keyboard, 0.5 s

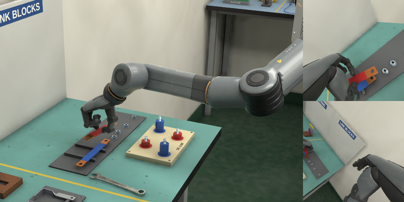R 102 266 1653, 0 100 0, -100 0 9, 96, tips 17 -13 122, 29 106 124, 6 107 125, -18 107 121. L -138 652 1309, -1 100 1, 91 1 -41, 7, tips 17 -29 108, 25 -60 109, 6 -44 66, -13 -40 58. Camera 719, 1 39 92, 100 -2 0

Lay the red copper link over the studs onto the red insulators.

L> d105 w24 e12 j1 x7 middle 0 -1 -1 ring 0 -1 -1
